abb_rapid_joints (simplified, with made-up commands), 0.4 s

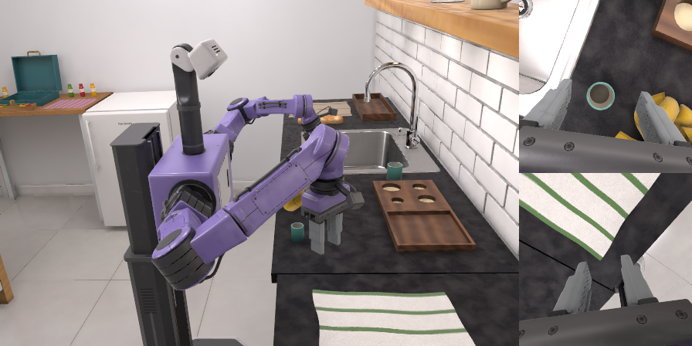R joints 140 78 72 108 -4 -155 -35, 399 -385 172, 0 0 -100, -71 -70 0, 40. L joints 140 80 61 129 -60 -105 -89, 456 314 100, 43 8 -90, 18 -98 0, 84. Torso joints 621. Base. Camera 341 -1221 680, -8 92 -38, 100 6 -5
T_ROB_R: MoveAbsJ [139.9,78.1,71.5,108.1,-3.8,-155.1,-35.3], v10, fine, tool0;
T_ROB_R: g_MoveTo 40.4;
T_ROB_L: MoveAbsJ [140.2,79.6,60.9,129.2,-59.7,-105.1,-88.5], v10, fine, tool0;
T_ROB_L: g_MoveTo 84.0;
Set_torso [620.9];
Set_base [0.0,0.0,0.0];

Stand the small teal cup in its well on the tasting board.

T_ROB_R: MoveAbsJ [140.0,78.0,71.5,108.1,-3.7,-155.1,-35.2], v10, fine, tool0;
T_ROB_L: MoveAbsJ [138.2,81.1,59.3,130.7,-64.0,-102.4,-89.3], v30, fine, tool0;
T_ROB_L: g_MoveTo 66.0;
